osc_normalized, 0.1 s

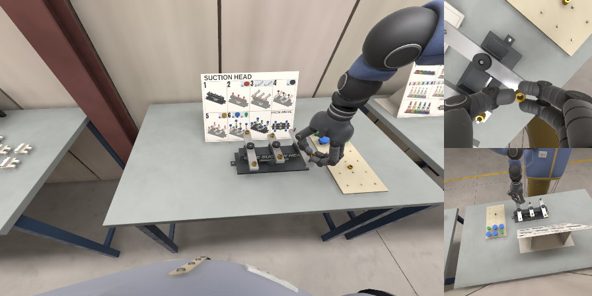R 525 -244 132, 0 -1 -100, -69 -72 0, 3, tips 0 -15 158, 15 10 160, -15 13 160. Base. Camera 132 6 577, 65 11 -75, 16 -99 0

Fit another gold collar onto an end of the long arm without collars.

[-0.001, 0.000, -0.013, 0.000, 0.000, 0.000, 1.00, 0.000, 0.000, 0.000, 0.000, 0.000, 0.000, 0.000, 0.000, 0.000, 0.000, 0.000, 0.000]
